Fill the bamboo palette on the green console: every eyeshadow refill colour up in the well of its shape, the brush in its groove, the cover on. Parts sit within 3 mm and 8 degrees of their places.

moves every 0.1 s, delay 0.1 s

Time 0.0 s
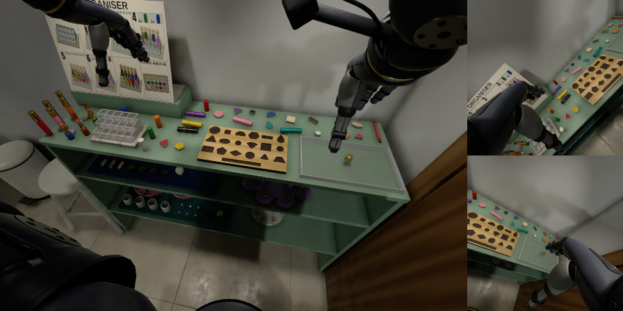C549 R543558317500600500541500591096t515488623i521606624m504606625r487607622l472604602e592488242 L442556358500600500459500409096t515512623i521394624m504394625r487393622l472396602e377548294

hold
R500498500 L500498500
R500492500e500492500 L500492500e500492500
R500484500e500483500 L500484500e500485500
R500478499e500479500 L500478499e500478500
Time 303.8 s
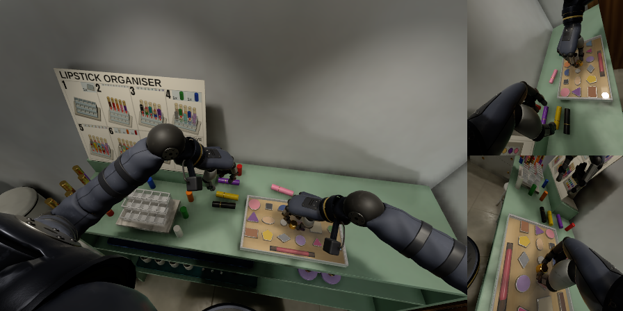C549 R543651314500600500420500561008t515531625i515563625m507545563r490542556l478542551e618594243 L491625331500600500411500455024t515480624i515426625m506456574r490460566l478461559e405613292

R500502500t500498500i500502500
Rt500497500i500504500
Rt500493500i500507500m500500502r500499501l500499501
Rt500491500i500507500m500499506r501497503l500499504
Rt500490500i500507500r500499506l500499503
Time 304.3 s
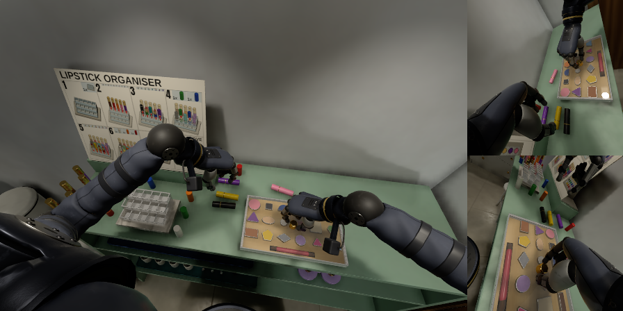C549 R543651314500600500420500561014t515527624i515568625m507545564r490542557l478541552e618594243 L491625331500600500411500455024t515480624i515426625m506456574r490460566l478461559e405613292

Rt500492500i500505500m499500506r500499505l501498504
Ri500504500m499500506l501499504
Rr500500502l501499504
Rt500501500i500501500m500500504r500500504l500500503
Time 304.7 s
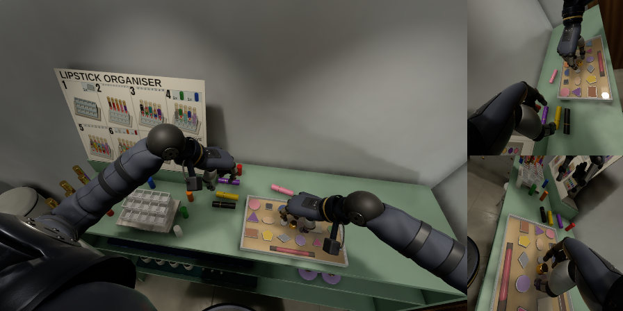C549 R543651314500600500420500561024t515519624i515574625m506544572r490540562l478539557e618594243 L491625331500600500411500455024t515480624i515426625m506456574r490460566l478461559e405613292

Rt500509499i500493499m500500501r500500502l500500501
Rt501516498i501487498m500500497r500501499l500501498
Rt501519496i502483497r500500497l501501497
R500497500t501512497i501490498m500500498r500500498l501500498
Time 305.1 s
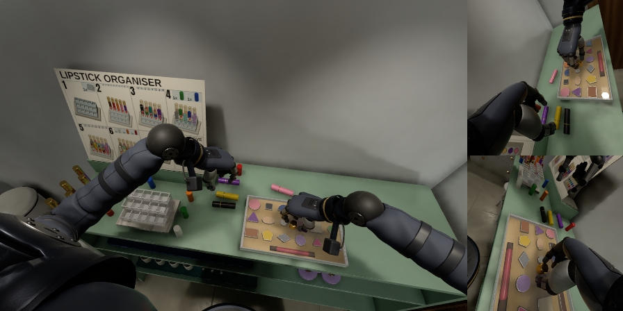C549 R543651314500600500420500561010t516529623i516566624m506544572r490540564l478540558e618594243 L491625331500600500411500455024t515480624i515426625m506456574r490460566l478461559e405613292

R500489500t500498500i500503500m500500501r500500501l501500501
R500479499t500484502i499515502m500500502r500500502l500500502
R503468498t499478502i499520502m500500502r500500502l500500502
R507461496m500500502r500500502l500500502
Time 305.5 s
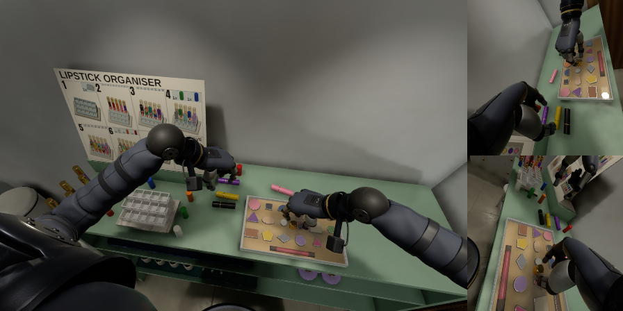C549 R543645313500600500420500561019t516524624i516572625m506544572r490540564l479540558e619592243 L491625331500600500411500455024t515480624i515426625m506456574r490460566l478461559e405613292

R513458492m500500502r500500502
R521463486l500499501
R532478479
R538492475
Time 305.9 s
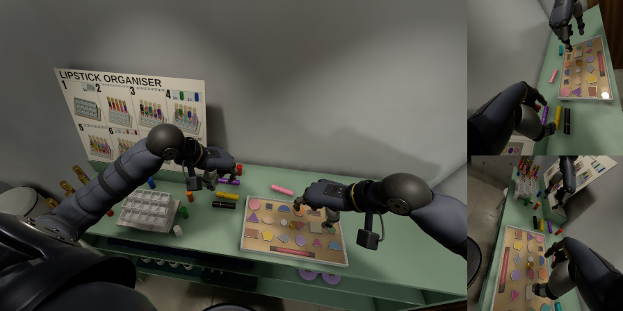C549 R551629309500600501420500561039t515509625i515584626m506543574r490540566l479539560e625584239 L491625331500600500411500455024t515480624i515426625m506456574r490460566l478461559e405613292

R537498475
R532500479
R523501486
R513500492
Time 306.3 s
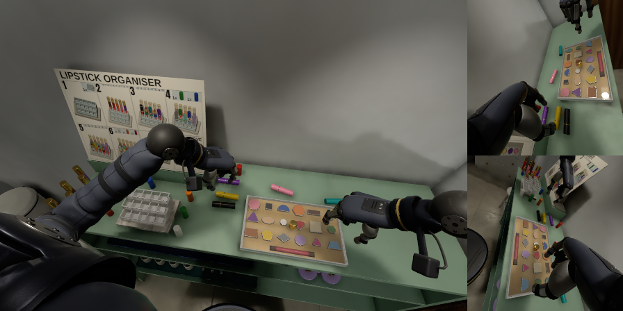C549 R566628299500600501421500561040t515509625i515584626m506544574r490540566l478539560e631578222 L491625331500600500411500455024t515480624i515426625m506456574r490460566l478461559e405613292

R505500497
hold
R500500500
hold
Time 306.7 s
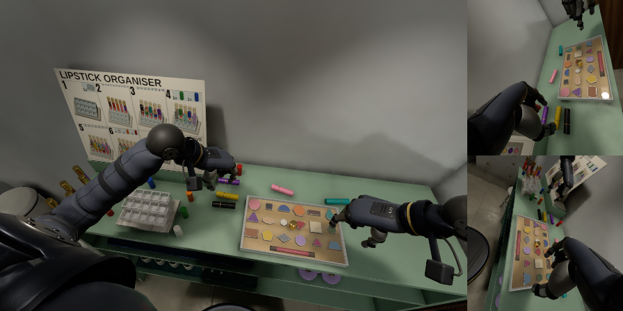C549 R568628298500600500420500561040t515509625i515584626m506544574r490540566l478539560e632577218 L491625331500600500411500455024t515480624i515426625m506456574r490460566l478461559e405613292

hold
hold
hold
hold
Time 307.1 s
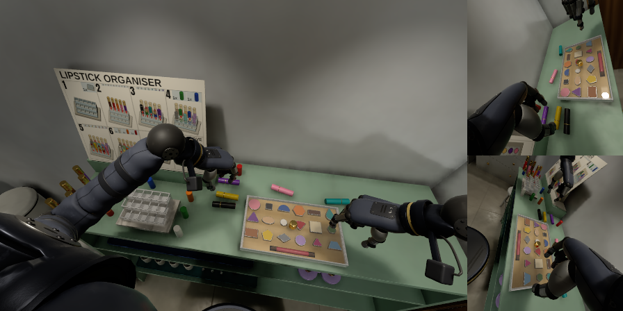C549 R568628298500600500420500561040t515509625i515584626m506544574r490540566l478539560e632576218 L491625331500600500411500455024t515480624i515426625m506456574r490460566l478461559e405613292

hold
hold
hold
hold
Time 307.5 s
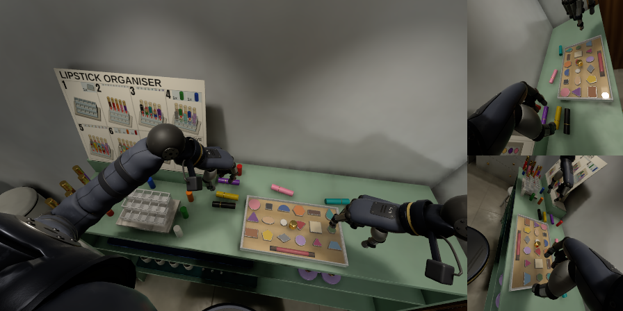C549 R568628298500600500420500561040t515509625i515584626m506544574r490540566l478539560e632576218 L491625331500600500411500455024t515480624i515426625m506456574r490460566l478461559e405613292

done
